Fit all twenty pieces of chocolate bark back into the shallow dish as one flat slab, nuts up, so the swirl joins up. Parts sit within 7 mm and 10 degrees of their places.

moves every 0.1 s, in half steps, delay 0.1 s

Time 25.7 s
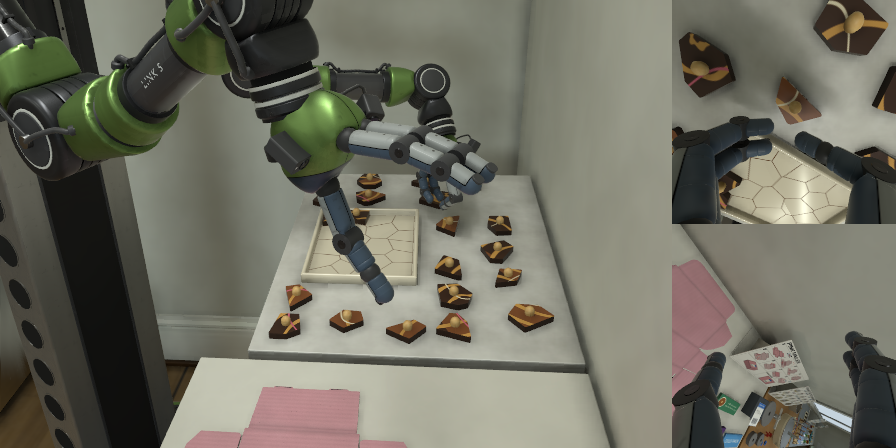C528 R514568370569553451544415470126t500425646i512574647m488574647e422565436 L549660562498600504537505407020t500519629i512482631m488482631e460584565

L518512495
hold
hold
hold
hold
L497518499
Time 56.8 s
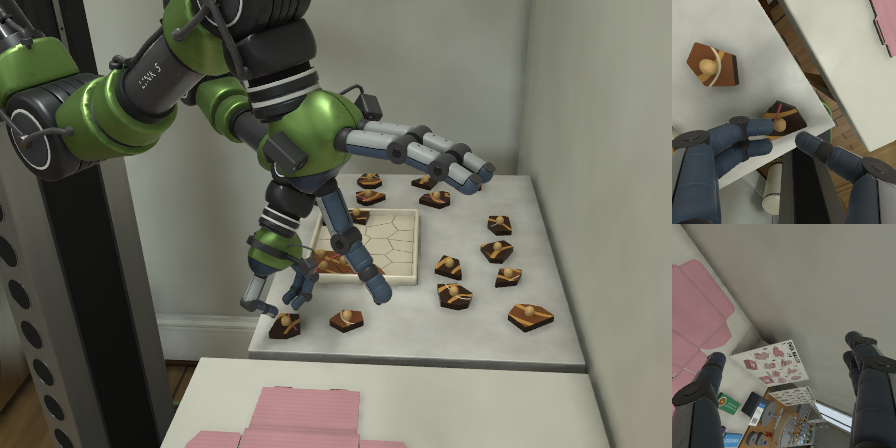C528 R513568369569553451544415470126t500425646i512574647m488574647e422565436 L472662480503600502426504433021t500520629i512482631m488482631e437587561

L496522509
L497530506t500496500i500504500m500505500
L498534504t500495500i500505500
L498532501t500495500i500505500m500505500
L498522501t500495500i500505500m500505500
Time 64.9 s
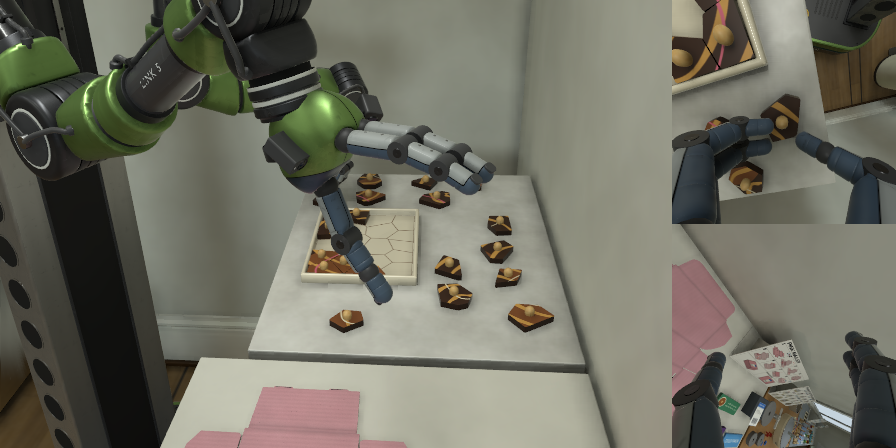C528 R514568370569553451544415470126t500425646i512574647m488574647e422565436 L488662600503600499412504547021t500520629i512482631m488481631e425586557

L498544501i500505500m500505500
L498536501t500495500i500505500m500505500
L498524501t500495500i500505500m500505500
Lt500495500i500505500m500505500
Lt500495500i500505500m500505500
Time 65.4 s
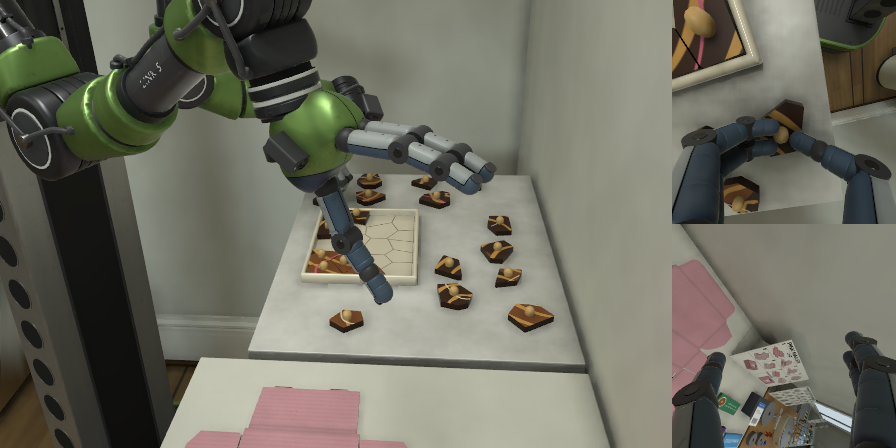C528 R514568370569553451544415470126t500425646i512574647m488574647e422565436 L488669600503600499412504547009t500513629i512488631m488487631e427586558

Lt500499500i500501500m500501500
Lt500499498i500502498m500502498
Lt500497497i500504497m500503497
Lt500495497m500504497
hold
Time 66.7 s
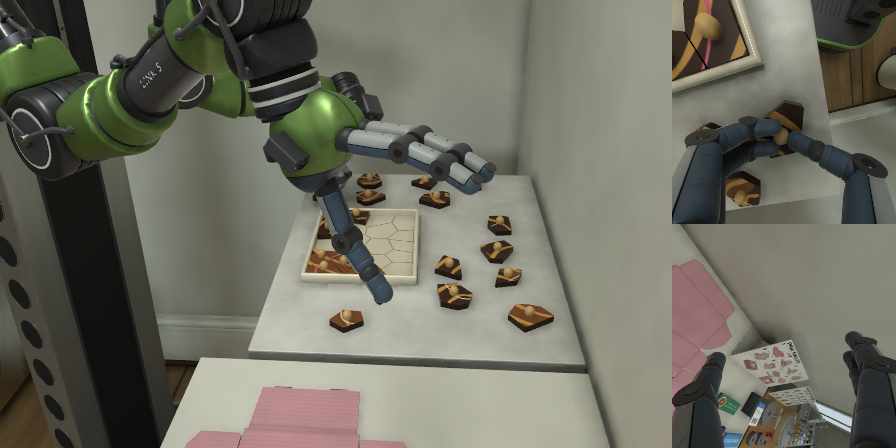C528 R514568370569553451544415470126t500425646i512574647m488574647e422565436 L488665599503600499412504548006t500512629i512489631m488489631e425586557

L513456463500546500500
L521468444500570500500
L525482430500586500500
L529494421500596500500
L529498419500600500500t500496498
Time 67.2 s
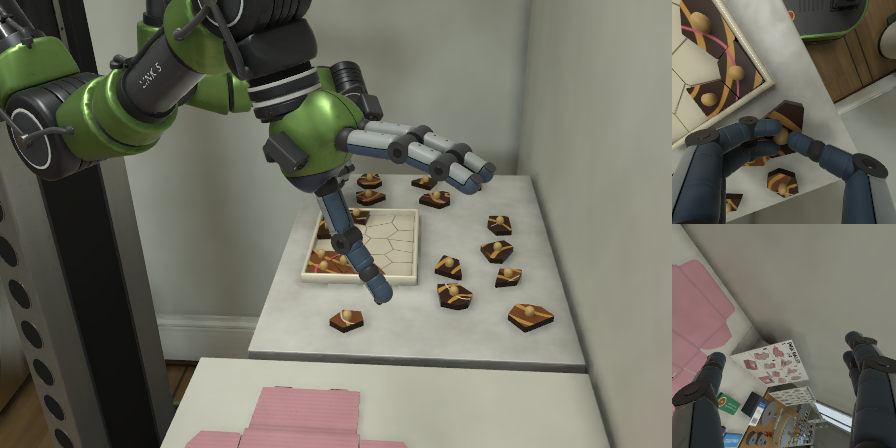C528 R514568370569553451544415470126t500425646i512574647m488574647e422565436 L492658590502600498439503579005t500512629i512489631m488489631e418585559

L529500419497600499500i500504498m500503498
L529498419497600499500t500495498m500504498
L529498419497600499500
L529500421499598498500i500505497
L526504430499590498500
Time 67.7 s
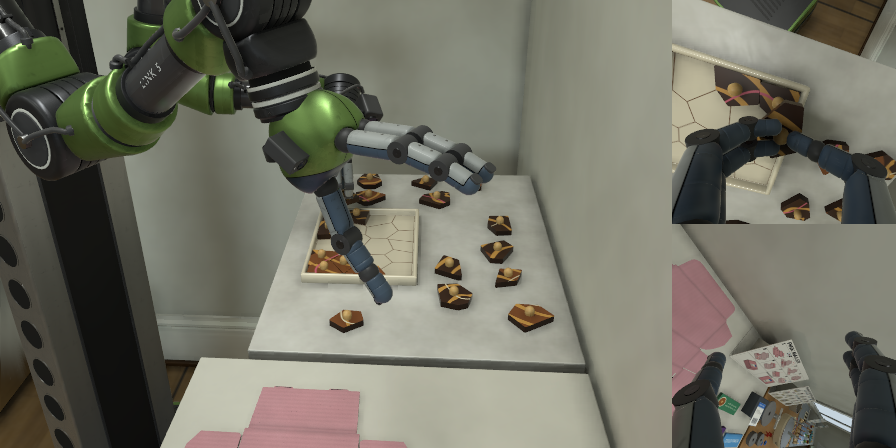C528 R514568370569553451544415470126t500425646i512574647m488574647e422565436 L498658573499600497507503600005t500511629i512489631m488489631e413584565

L522506441499574498500
L516512459497552499500
L508516474497532499500
L504514486497516499500
L501506495499508498500
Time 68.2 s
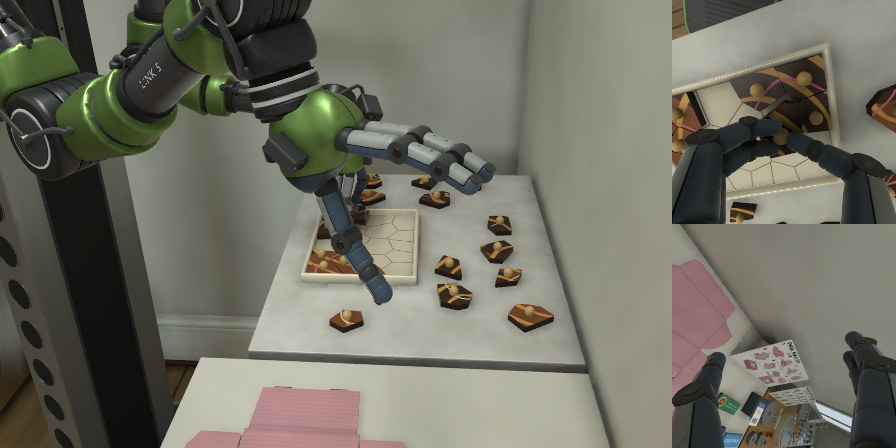C528 R514568369569553451544415470126t500425646i512574647m488574647e422565436 L502660562498600497548504587005t500511629i512489631m488489631e413584567

L499500498
hold
hold
L499512503499500498500
L498524504500500496500
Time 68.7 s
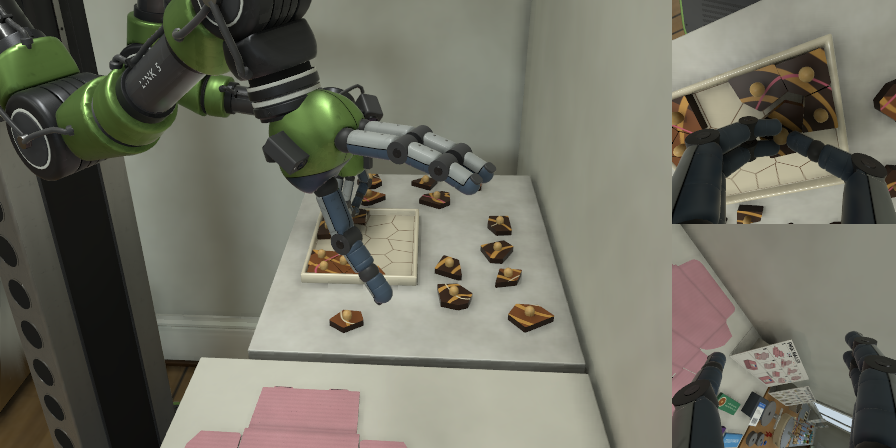C528 R514568370569553451544415470126t500425646i512574647m488574647e422565436 L502661562498600497550503586005t500511629i512489631m488489631e413584568

L498530504
L498528504
L497522502
L495518503
L495512503
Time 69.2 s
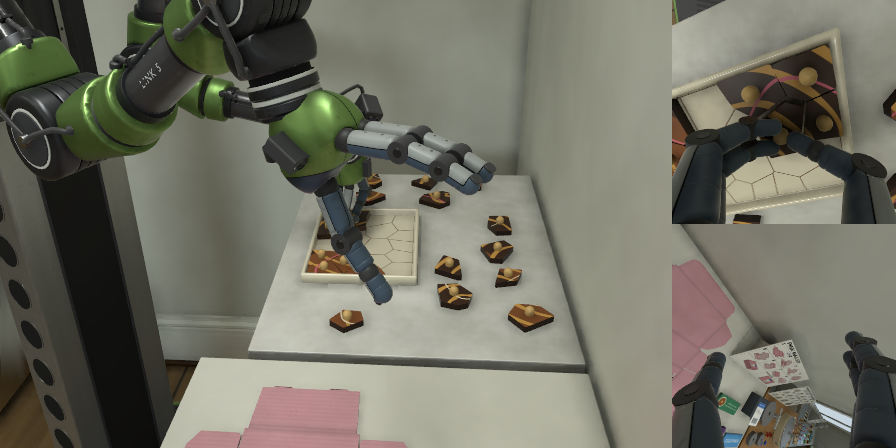C528 R514568370569553451544415470126t500425646i512574647m488574647e422565436 L502667562500600497551503586005t500511629i512489631m488489631e413584568

L495508503
hold
L497502502
hold
hold
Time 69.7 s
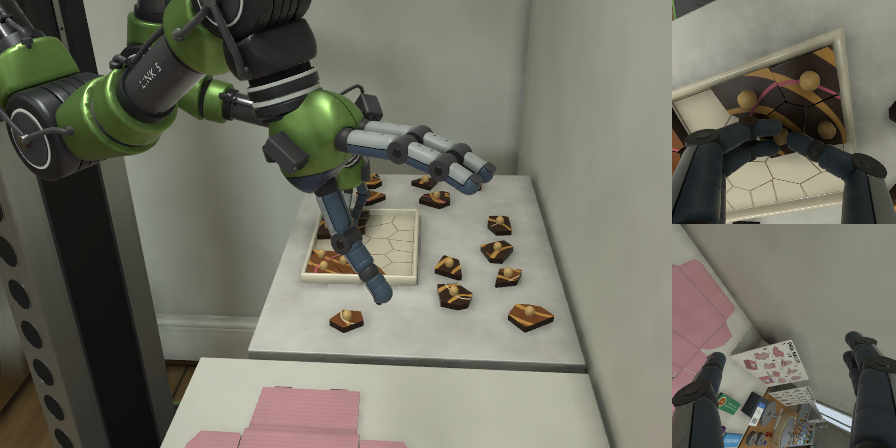C528 R514568369569553451544415470126t500425646i512574647m488574647e422565436 L502668563500600497550502586005t500511629i512489631m488489631e413584567

Lt500498499i500503499m500502499
L498498501t500500501i500501500m500501500
Lt500502500i500498500m500498500
L498496501t500503500i500497500m500497500
L498482501
L498466501i500498500m500498500
L503456501t500501500
L511456496500502500500t500504500i500496500m500496500
L543466482501504502500t500505501i500495500m500496500
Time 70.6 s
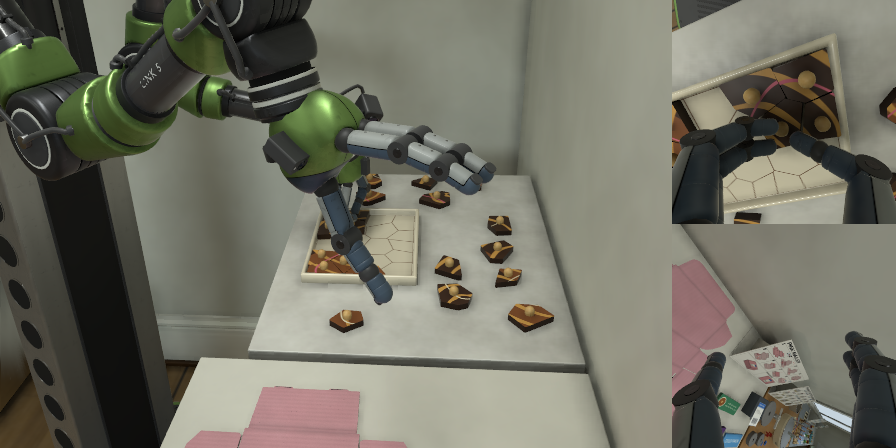C528 R514568370569553451544415470126t500425646i512574647m488574647e422565436 L502663563500600497551502586012t500515629i512486631m488486631e412584568

L578478467501508502500
L616488452501510502500t500502500
L634496444500512500500
L644498441498514501500
L644498438498514501500
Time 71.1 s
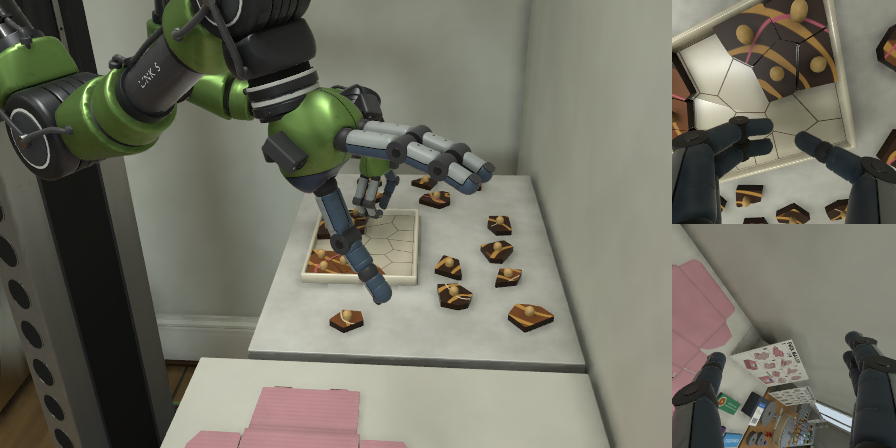C528 R514568369569553451544415470126t500425646i512574647m488574647e422565436 L521660555499600498556502583020t500519629i512481631m488482631e433587563

L645496440498514501500
L644496438500514500500
L644496438500514500500
L641496440500514500500
L626498446500512500500
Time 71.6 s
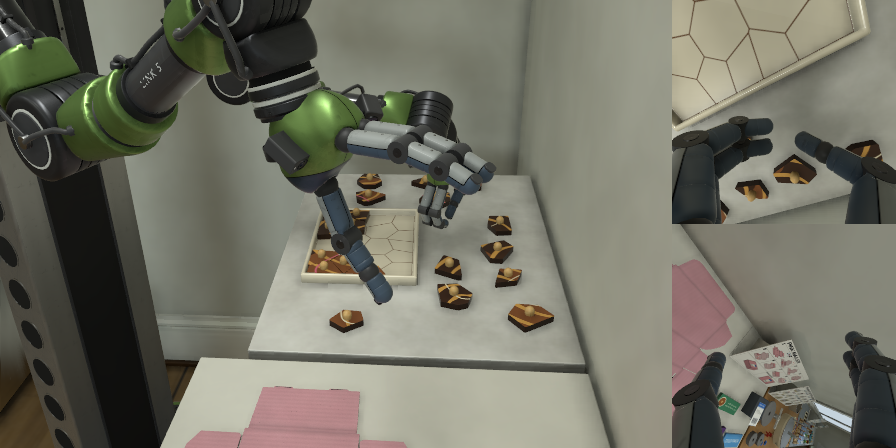C528 R514568370569553451544415470126t500425646i512574647m488574647e422565436 L552660542497600497564504577021t500519629i512481631m488482631e464582554

L602502457499510498500
L568510470
L539514484499504498500
L517510493
hold
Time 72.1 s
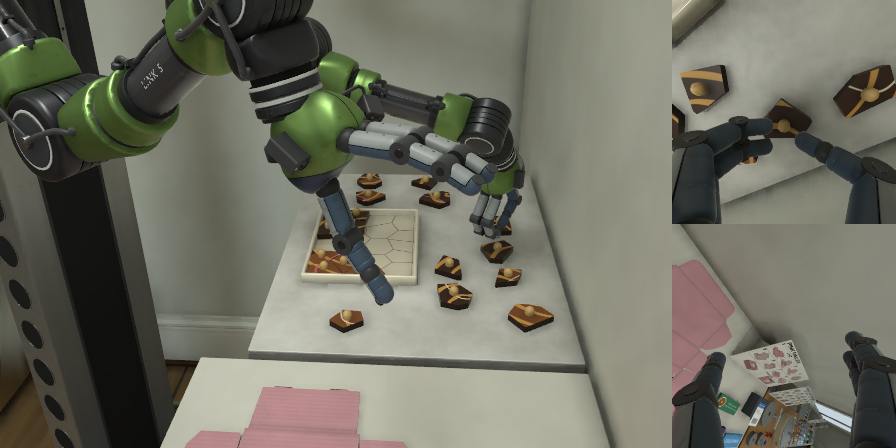C528 R514568370569553451544415470126t500425646i512574647m488574647e421565436 L570662535497600497568504573021t500519629i512481631m488482631e482574548

hold
hold
L497518502
L497536502t500496500i500505500m500505500
L498544504t500495500
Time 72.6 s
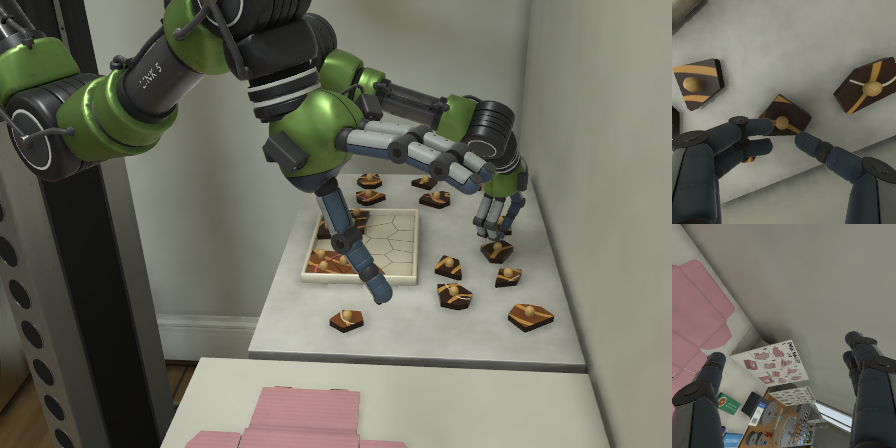C528 R514568370569553451544415470126t500425646i512574647m488574647e421565436 L570663535497600497568504573020t500519629i512481631m488482631e483573547

L498536501t500495500i500505499m500505499
L498522501t500495500i500506499m500506499
Lt500495500i500505500m500505500
Lt500495500i500502500m500502500
Lt500501500i500501499
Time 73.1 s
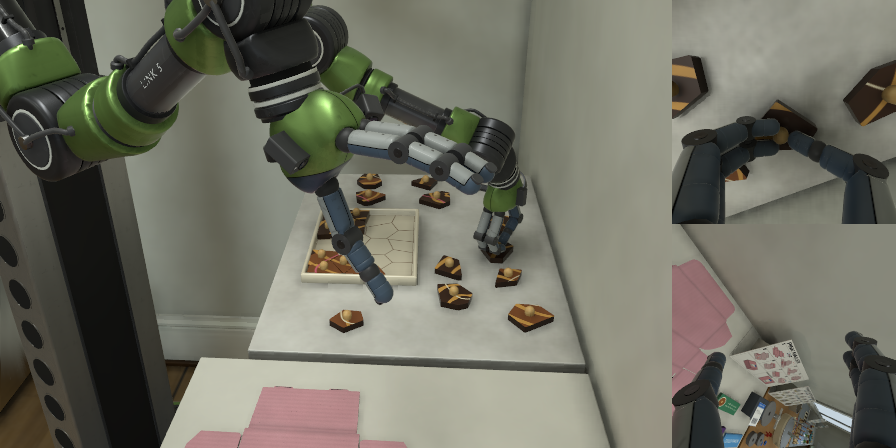C528 R514568370569553451544415470126t500425646i512574647m488574647e421565436 L570669535498600497568504573006t500512629i512488631m488489631e487570546

Lt500499498i500502498m500502498
Lt500497497i500504497m500504497
Lt500496498i500504498
hold
Lm500503499
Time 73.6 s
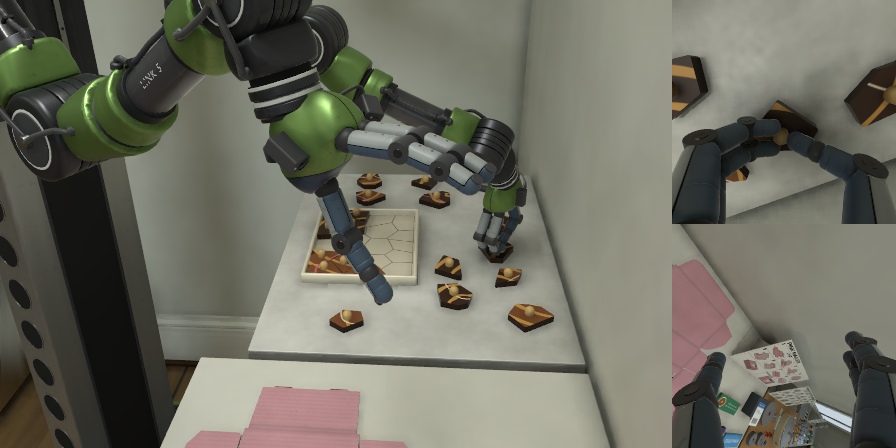C528 R514568370569553451544415470126t500425646i512574647m488574647e421565436 L570670535497600497568504573005t500511628i512488630m488490630e487570546

hold
Lt500498499i500502499m500502499
Li500503499
L497492502t500497499m500503499
L497476502
L496462500m500502499
L491452501500498500500t500498499
L474452503500490500500
L448452507500480500500
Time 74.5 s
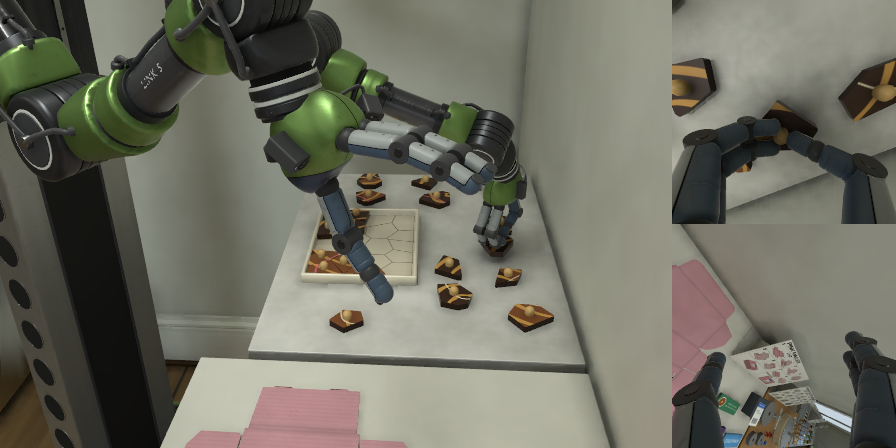C528 R514568370569553451544415470126t500425646i512574647m488574647e421565436 L569664535497600497568504573005t500511628i512488630m488490630e481574548

L415462512500466500500
L382476515500454500500t500497499
L360488518500444500500i500504498m500503498
L350496519500440500500t500496498
L348498520501438502500m500504498
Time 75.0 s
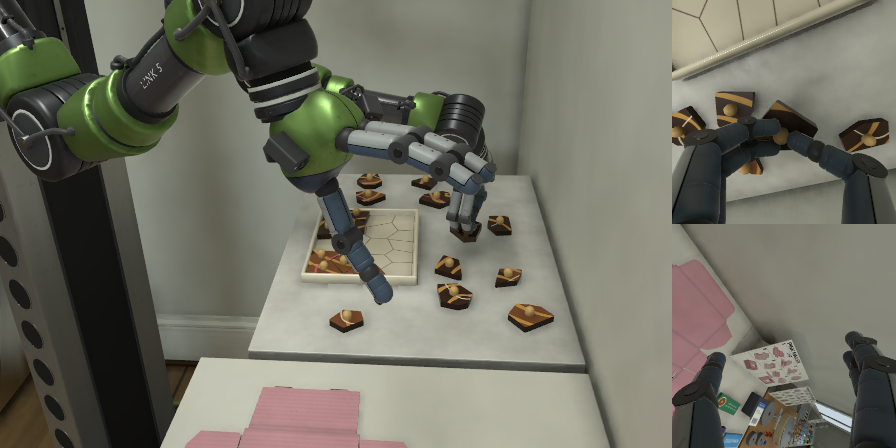C528 R514568370569553451544415470126t500425646i512574647m488574647e421565436 L550658537499600497545503589005t500511629i512488630m488490630e460584553

L346500521501438502500
L346500521501438502500
L346500521501438502500
L346500521499440503500
L346500521499440503500
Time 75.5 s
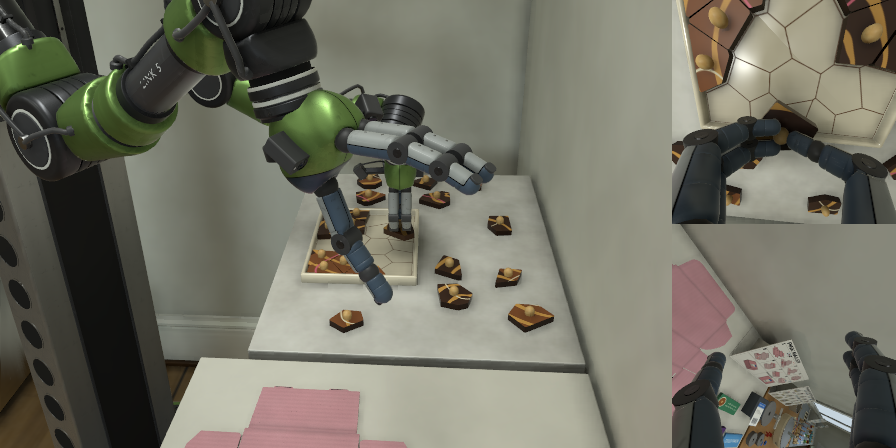C528 R514568370569553451544415470126t500425646i512574647m488574647e422565436 L518658541501600497503503600005t500511628i512488630m488490630e437587562

L357504520499442503500
L376506518501450502500
L407512514500462500500
L440516509500476500500
L468516505498486501500t500497499m500503499
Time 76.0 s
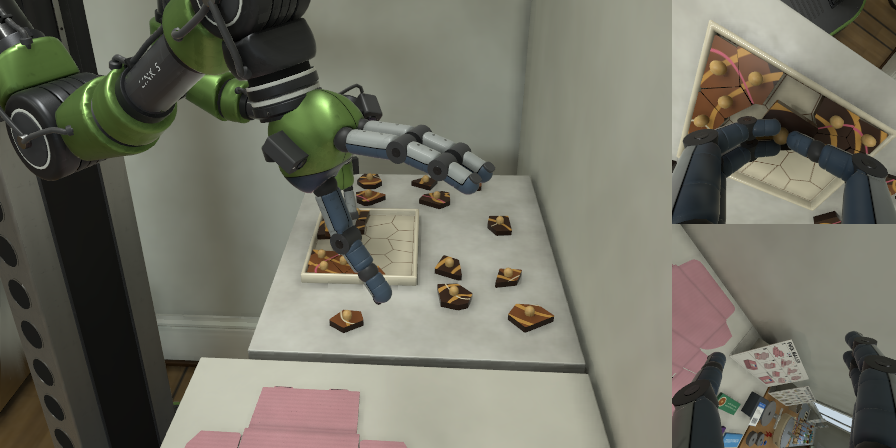C528 R513568370569553451544415470126t500425646i512574647m488574647e422565436 L494659544502600497469503595005t500511628i512488630m488490630e423586569

Lt500498499m500502499
hold
hold
hold
L497512502502500499500
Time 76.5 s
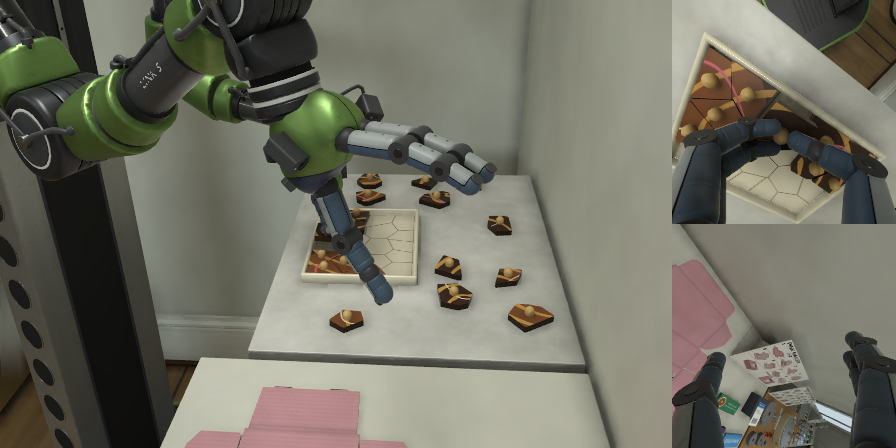C528 R514568369569553451544415470126t500425646i512574647m488574647e422565436 L490661544501600496464504593005t500511629i512488630m488490630e421585570

L495522503503500498500
L497530502
L497528502
L497522502
L495518503
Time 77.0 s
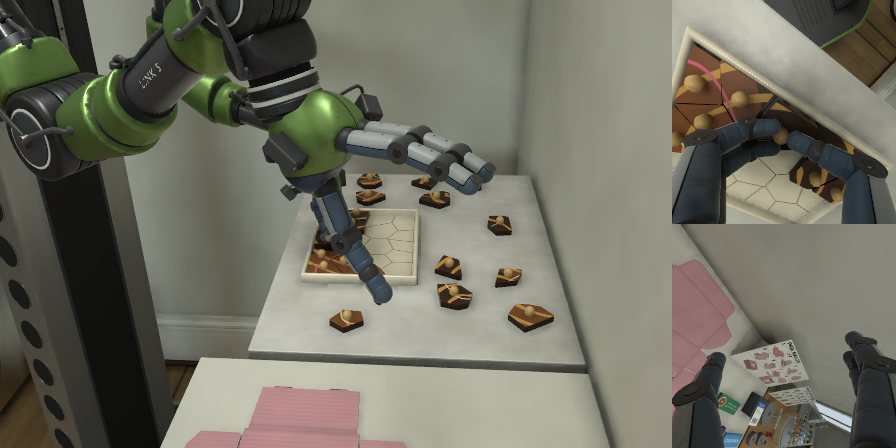C528 R514568369569553451544415470126t500425646i512574647m488574647e422565436 L490666545502600498464503593005t500512629i512488630m488490630e422586570

L496512500
L496508500
hold
hold
L498500501
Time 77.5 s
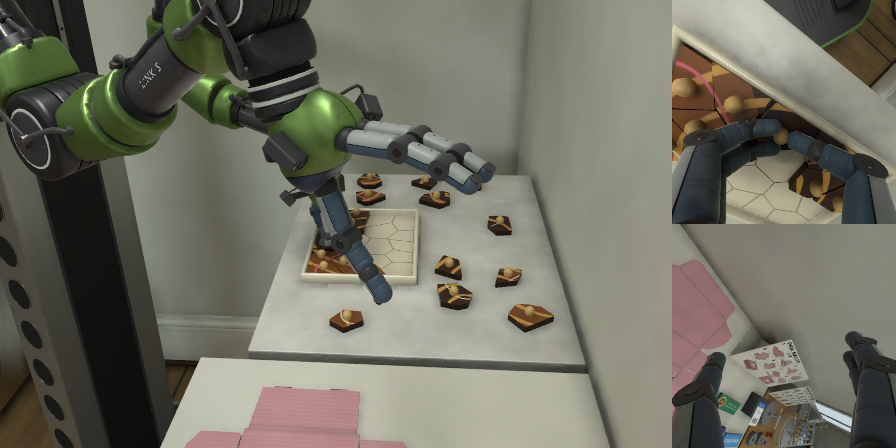C528 R514568369569553451544415470126t500425646i512574647m488574647e422565436 L489668545502600498464503593006t500512629i512488631m488490631e422586570

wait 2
Lt500499500i500502499m500501500
L498498501t500501500i500501500m500501500
Lt500502500i500498500m500498500
L498496501t500503500i500497500m500497500
L498482501i500497500
L498466501
L502456499499498498500m500498500
L511454496t500504500i500496500m500495500
L541464483499494494500m500495500
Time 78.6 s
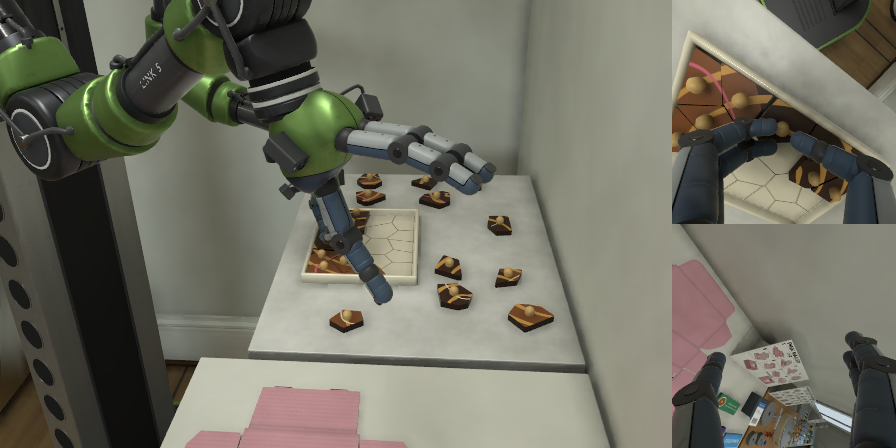C528 R514568369569553451544415470126t500425646i512574647m488574647e422565436 L489663545503600498463503593012t500515629i512485631m488486631e421585571

L576476468498490492500t500504501
L609488453496484493500
L630494446495482496500
L642496442496480498500
L644498441497480499500
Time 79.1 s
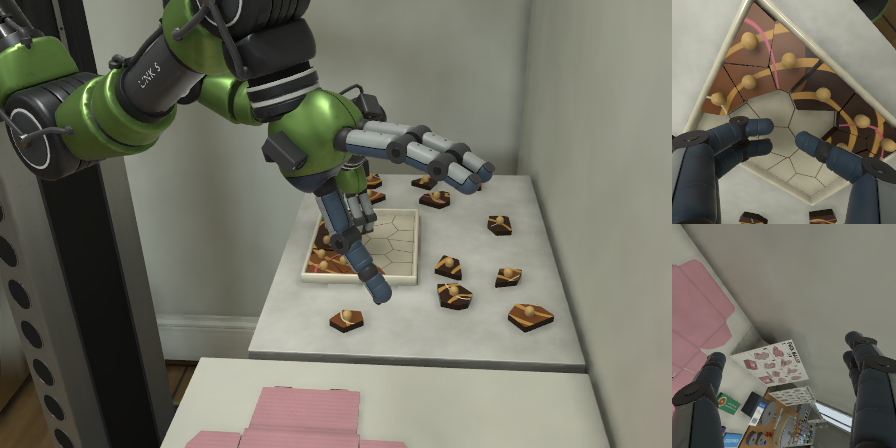C528 R513568369569553451544415470126t500425646i512574647m488574647e422565436 L505659538507600496456506590021t500520630i512482631m488482631e434587564

L645498440499480503500
L641498440501480506500
L626502446502482508500
L604506456501486506500
L569512472500490504500
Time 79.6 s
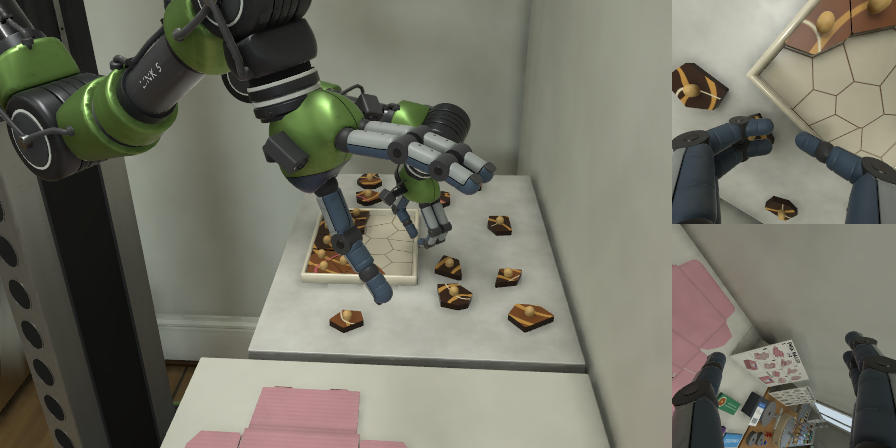C528 R514568370569553451544415470126t500425646i512574647m488574647e421565436 L537660525504600497443504582021t500520630i512482631m488482631e472578546

L539514484
hold
hold
hold
hold
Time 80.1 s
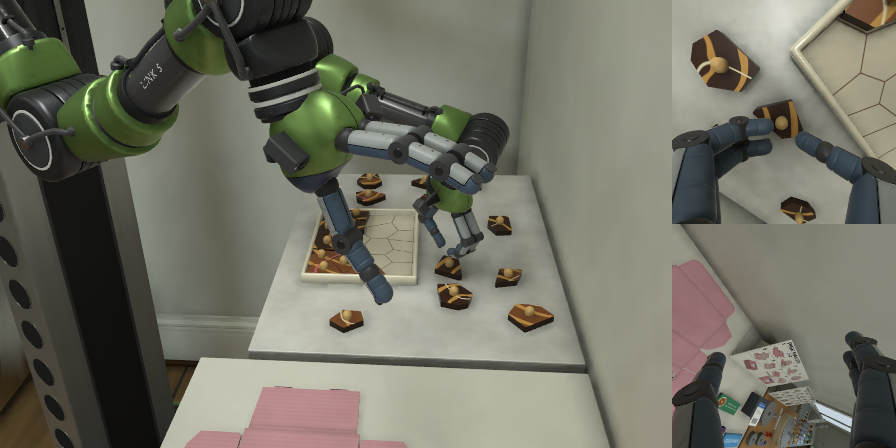C528 R514568370569553451544415470126t500425646i512574647m488574647e421565436 L544662522502600497440503580021t500520630i512482631m488482631e480574543

hold
L500520500
L500536500t500495500i500504500m500504500
L498544501i500505500m500505500
L498536501t500494500i500505500m500505500
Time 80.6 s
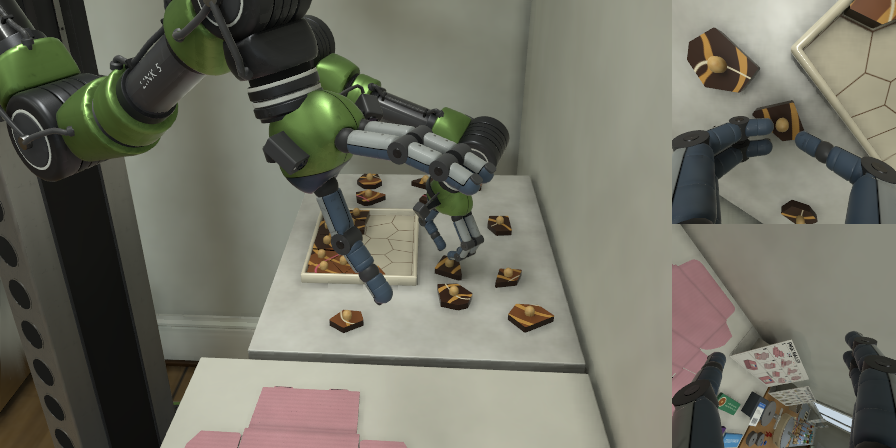C528 R514568370569553451544415470126t500425646i512574647m488574647e421565436 L545665522502600497440503580019t500519630i512482631m488482631e482573542

L498522501t500495500i500505500m500505500
Lt500495500i500505500m500505500
L496504500i500501500m500505500
Lt500501500m500502500
Lt500498499i500503499m500501499
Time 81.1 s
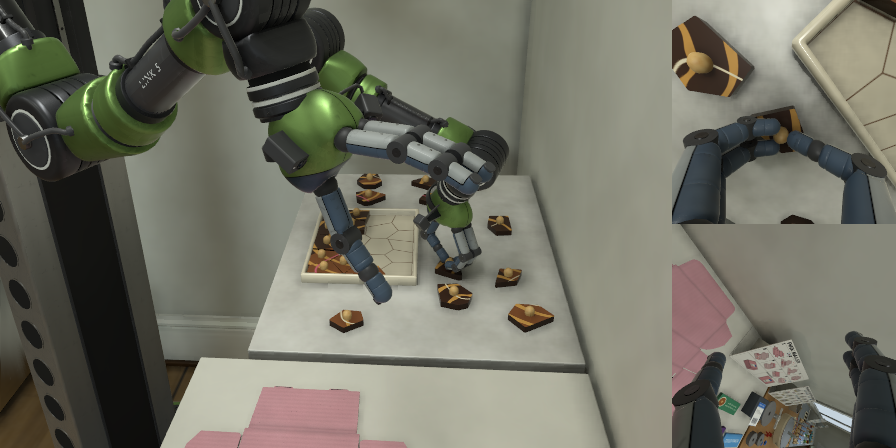C528 R513568370569553451544415470126t500425646i512574647m488574647e421565436 L545669522502600497440504580006t500511629i512487631m488489631e485570540

Lt500496498i500504498m500502498
Lt500495497i500505497m500504497
hold
Lt500496498
Lm500503499
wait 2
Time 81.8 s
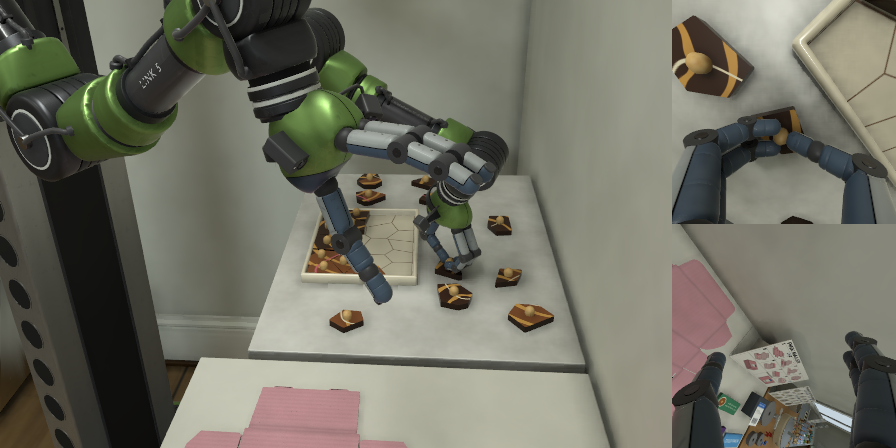C528 R514568370569553451544415470126t500425646i512574647m488574647e421565436 L545670522502600497440504580005t500511628i512488630m488490630e485570540

L497484502
L497470502
L496456505500502500500
L493452511500506500500
L478452534500522500500
L465456559500542500500
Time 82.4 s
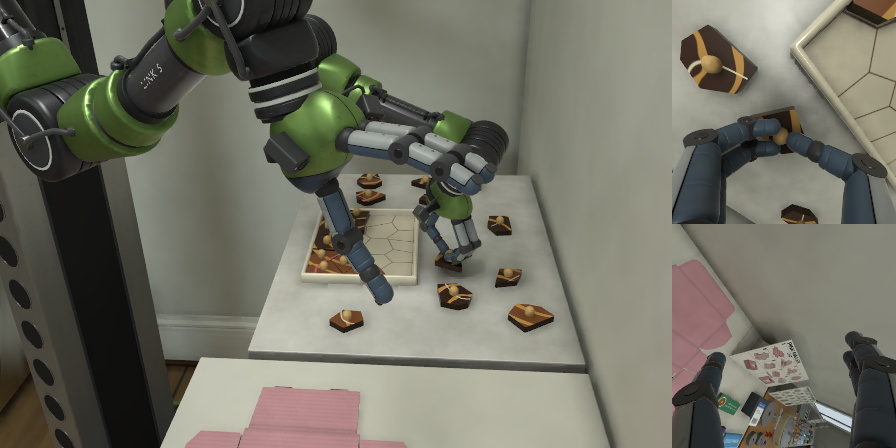C528 R514568369569553451544415470126t500425646i512574647m488574647e421565436 L544663523502600497442504581005t500511628i512488631m488490630e478575544

L444468592500566500500
L432482615500582500500
L423494632502592499500
L422498637502598499500
L420498638502600499500
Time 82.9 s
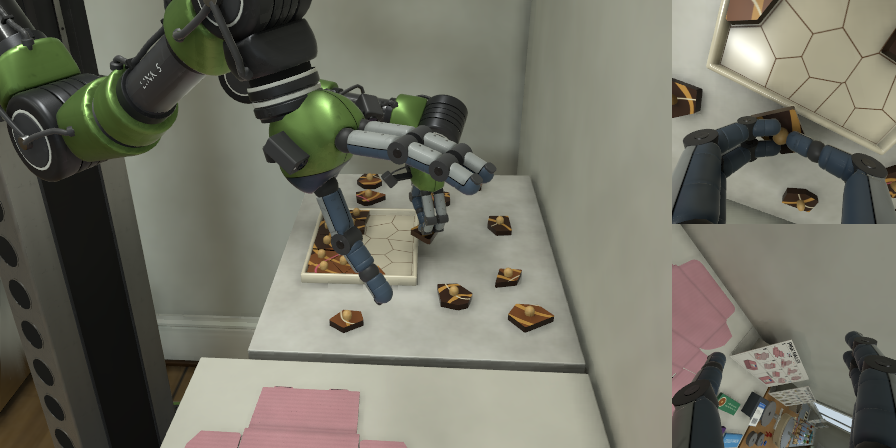C528 R514568370569553451544415470126t500425646i512574647m488574647e421565436 L533659543501600495488505599005t500511628i512488631m488490630e451586557

L423498634502598499500
L431502618503586498500
L443506597503570498500
L462512566503548498500
L477516541502530499500
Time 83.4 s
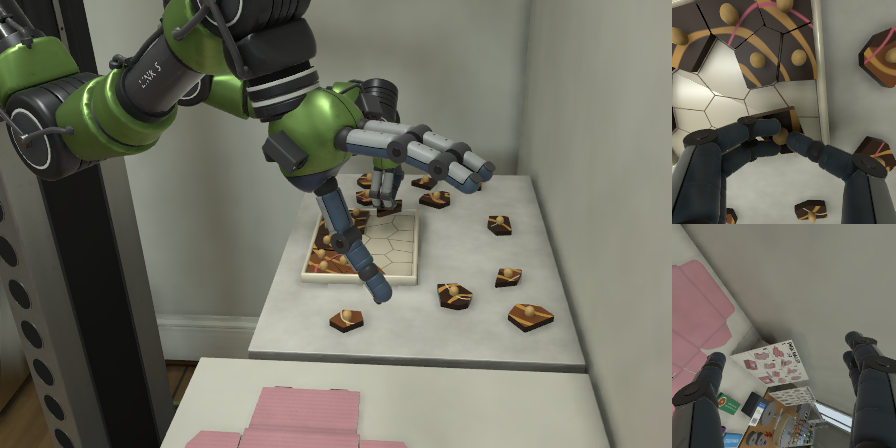C528 R513568370569553451544415470126t500425646i512574647m488574647e422565436 L519659567498600496548504588005t500511628i512488631m488490630e426586563

L489514518
hold
hold
hold
hold
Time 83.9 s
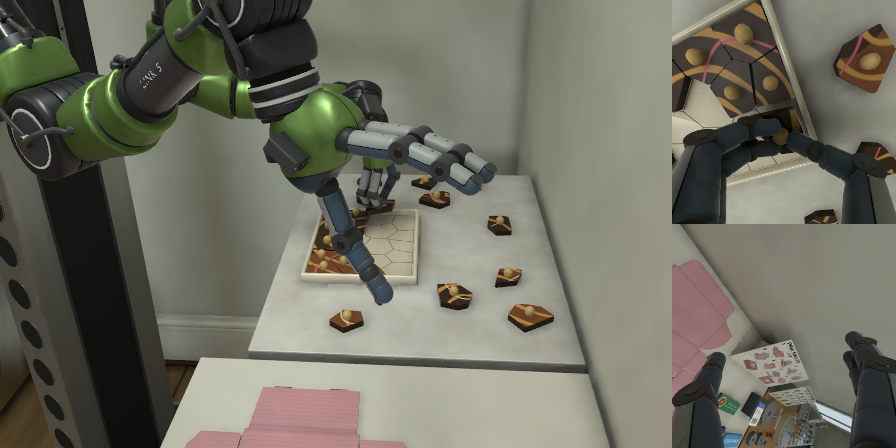C528 R514568370569553451544415470126t500425646i512574647m488574647e422565436 L517661570498600497556504583005t500511628i512488631m488490630e424586563

L499510503501502497500
L499520503500502496500
L498528501
L498526501t500497499i500505497m500504498
L498522501
L496518505
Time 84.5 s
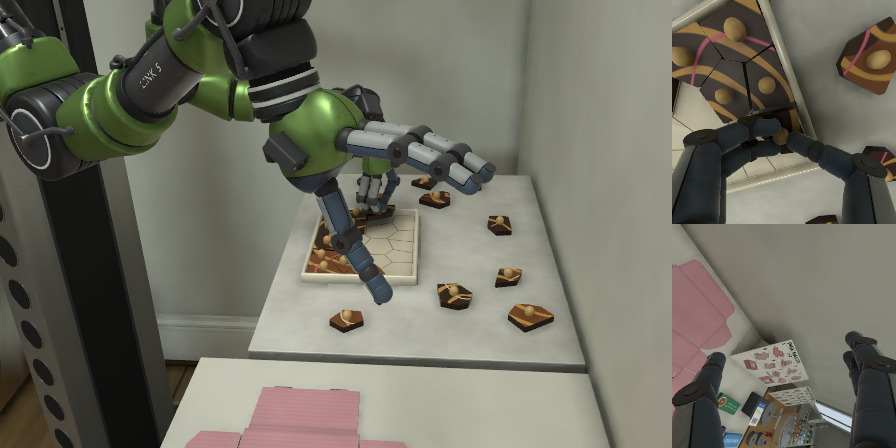C528 R514568370569553451544415470126t500425646i512574647m488574647e422565436 L517666570499600497556503582005t500511628i512488631m488490630e424586563

L496512505t500497499m500503498
L496508505t500498500i500504498m500502499
hold
hold
hold
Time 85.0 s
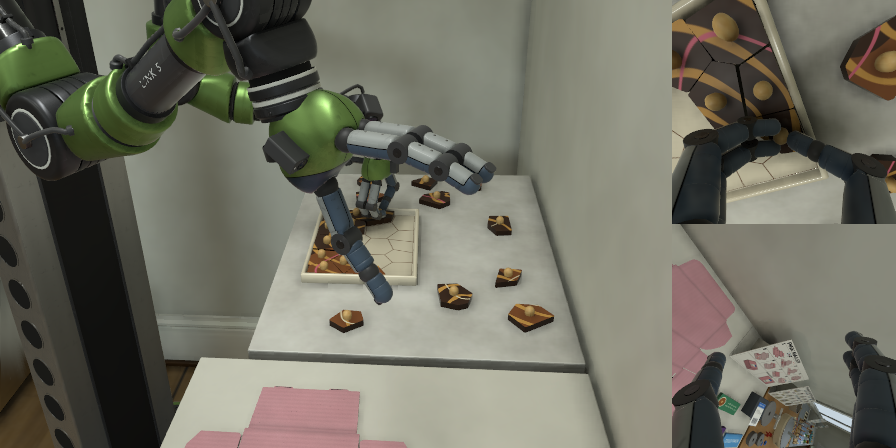C528 R514568370569553451544415470126t500425646i512574647m488574647e422565436 L516668571500600497556503582005t500511629i512488631m488490630e424586563

Lt500499500i500502499m500501499
L497498502t500500499i500501500m500501500
Lt500502500i500498500m500499500
L498494501t500503500i500497500m500497500
L498482501t500503500i500496500m500496500
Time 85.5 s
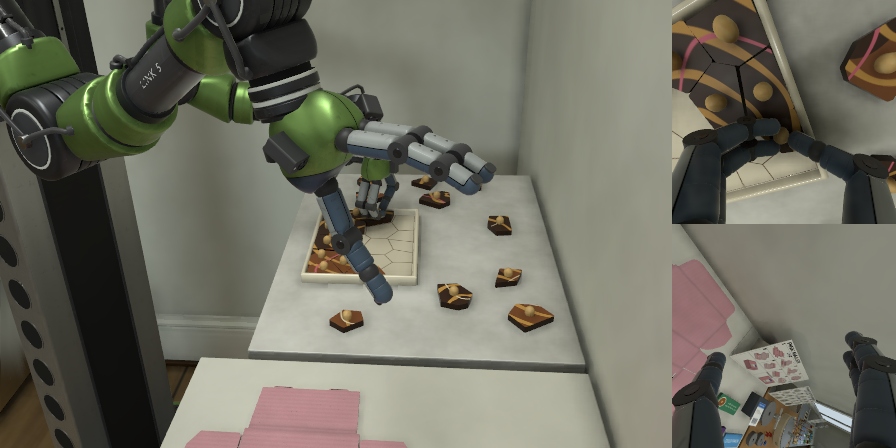C528 R514568370569553451544415470126t500425646i512574647m488574647e422565436 L516668571500600497556503582008t500513629i512487631m488489631e424586563

L500468500
L501460502t500502500i500499500m500498500
L508458507500496500500t500504501i500497500m500496500
L528466521500480500500m500496500
L554476538500464500500t500503500
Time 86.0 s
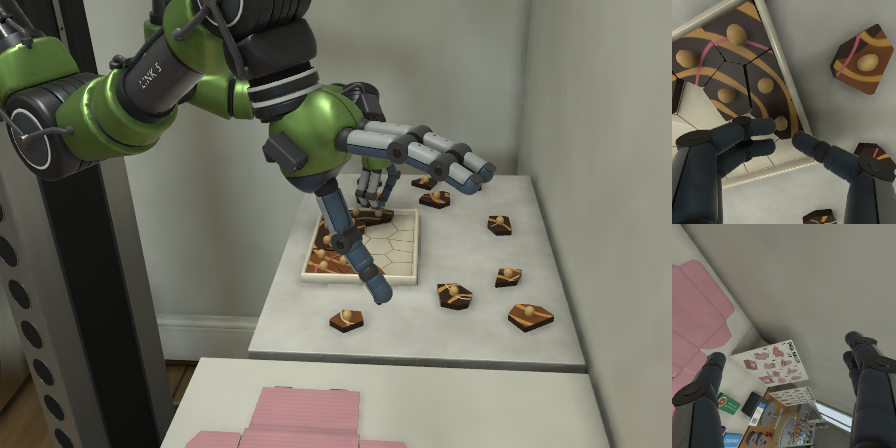C528 R513568370569553451544415470126t500425646i512574647m488574647e422565436 L518661572500600497554503584018t500518630i512482631m488483631e424586563

L582486554498446501500
L598494566499436503500
L608498572499430503500
L608498572501430502500
L594500564501438502500
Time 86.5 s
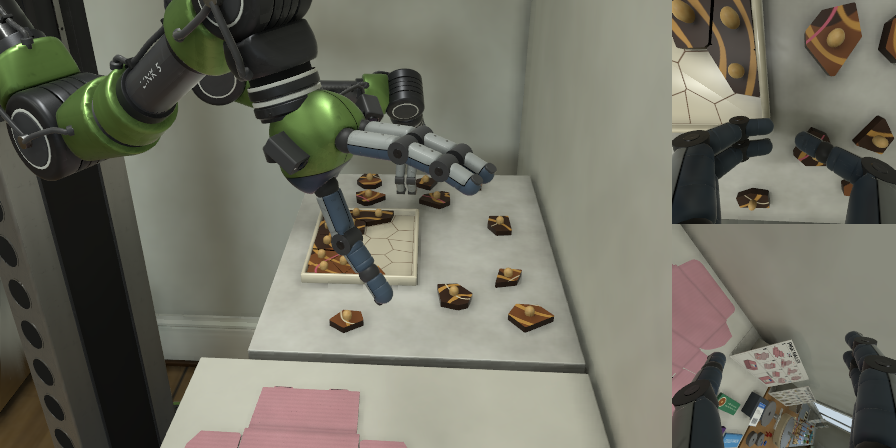C528 R514568369569553451544415470126t500425646i512574647m488574647e422565436 L535660583500600496518504598021t500519629i512482631m488482631e443587563

L576504553501450502500
L548510535501466502500
L528512521502480499500
L509510508
hold
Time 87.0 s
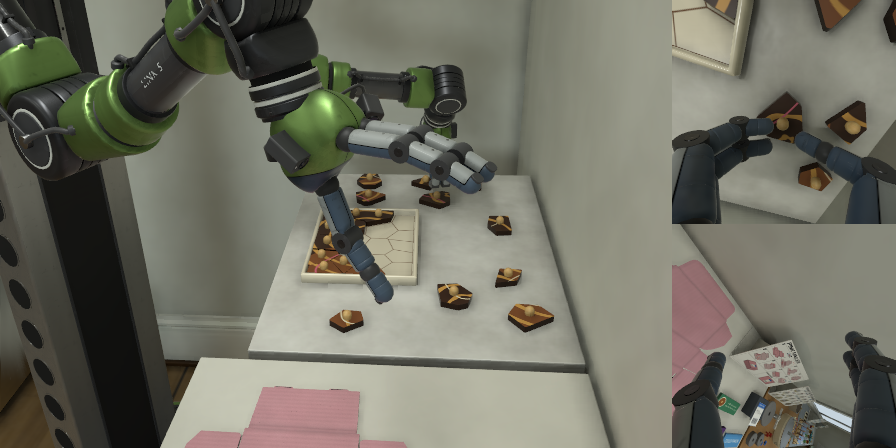C528 R514568370569553451544415470126t500425646i512574647m488574647e421565436 L548662592500600496488504599021t500519629i512482631m488482631e467582566

hold
L498498501500500500500
hold
hold
L498518501
L500534500t500496500i500505499m500504500
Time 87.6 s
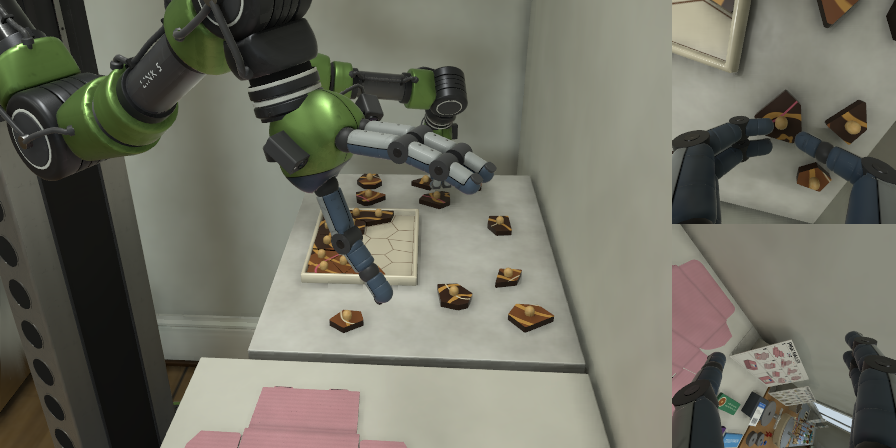C528 R514568370569553451544415470126t500425646i512574647m488574647e422565436 L548662593500600497488503599021t500519629i512482631m488482631e468582566

L498542501t500495500i500506499m500505500
L497536499t500495500m500505500
L497524499t500495500i500505500m500505500
Lt500495500i500505500m500505500
Lt500495500i500500501m500505500
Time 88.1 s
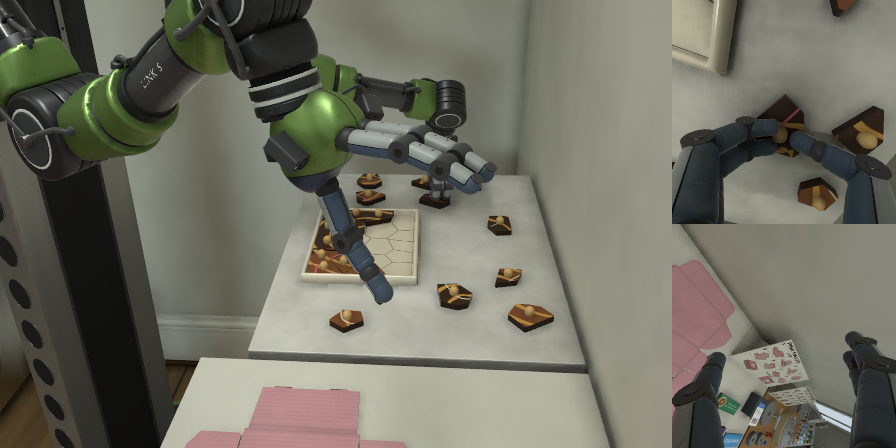C528 R514568370569553451544415470126t500425646i512574647m488574647e422565436 L548669593500600497488503599009t500514629i512487630m488487631e470580567

L497502499t500500499i500501499m500501499
Lt500498498i500503498m500502498
Lt500497497i500504497m500503497
Lt500496498i500504498
Lm500503498
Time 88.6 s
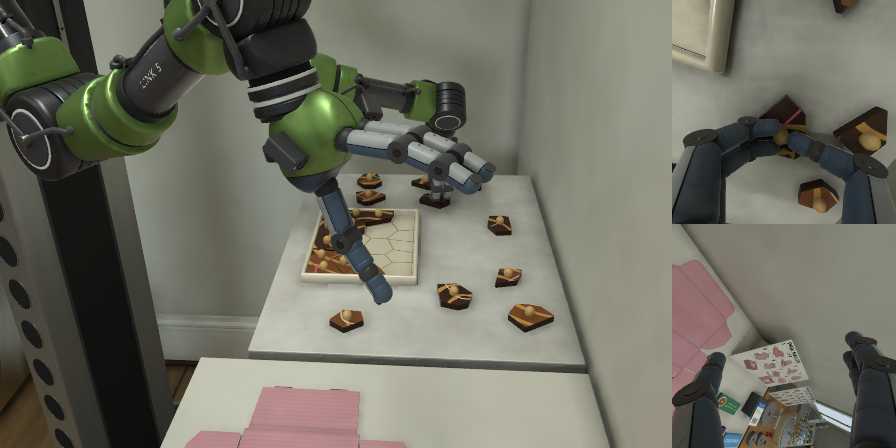C528 R514568370569553451544415470126t500425646i512574647m488574647e422565436 L549670593501600497488503599006t500511628i512488630m488489630e471580567

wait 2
L497484499
L497468499
L496456498t500497499m500503499
L489454493500502500500t500498500i500503499m500502499
L471454477500506500500
